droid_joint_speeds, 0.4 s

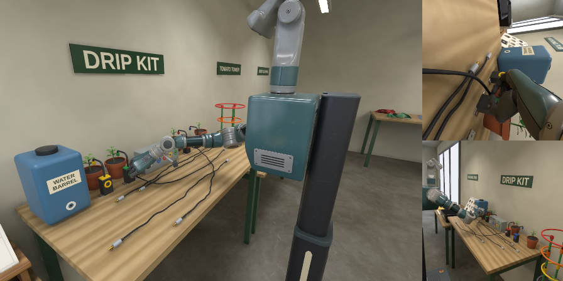R joints 53 21 -64 75 65 -36 -68, 670 61 46, 67 7 -74, -7 100 3, 0, tips 18 38 104, 19 55 107, 7 44 68, -10 41 61, -21 40 55. Torso joints 743. Base. Camera -75 616 513, 48 -82 -31, -86 -51 2

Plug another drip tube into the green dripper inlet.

[-0.08, 0.01, 0.10, -0.07, 0.36, 0.15, -0.29, 1.00, 0.000, -0.002, 0.000, 0.001, 0.001, 0.001, 0.000, 0.000, 0.000, 0.000, 0.000, 0.000, 0.000, -0.001, 0.003, 0.000, 0.000, 0.000, 0.000]
